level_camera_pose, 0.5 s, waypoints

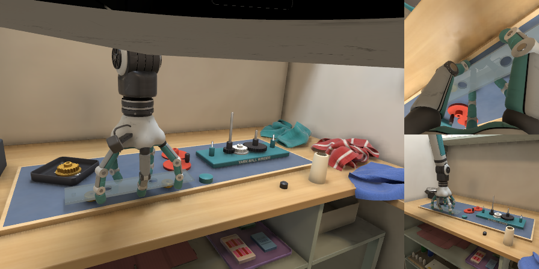R -118 251 483, 0 100 0, -46 0 89, 72, tips 0 -18 151, 76 -25 146, 32 47 147, -32 47 147, -76 -25 146. Camera 289, 1 27 96, 100 -5 0
R470563371500600500454500589072t500500500i500500500m500500500r500500500l500500500

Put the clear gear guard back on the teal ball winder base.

R470560371500600500454500589058t500518490i500499500m500490500r501491500l499499500
